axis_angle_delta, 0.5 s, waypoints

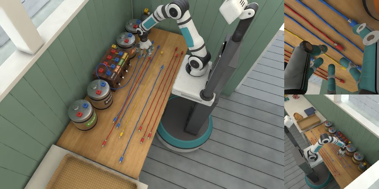R 485 -143 105, -18 -2 -98, -26 -96 6, 41, tips 0 -29 146, 75 -24 146, 16 23 146, -17 23 146, -27 -9 147. Base. Camera 69 965 1395, 20 -47 -86, -92 -38 0

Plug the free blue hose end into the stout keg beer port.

position: 1.3 0.2 -7.4; rotation: 0.06 0.25 0.97 3.5; gripper: 4.1; thumb: 0.0 0.0 0.0; index: 0.0 0.0 0.0; middle: 0.0 0.0 0.0; ring: 0.0 0.0 0.0; little: 0.0 0.0 0.0
base: 0.0 0.0 0.0
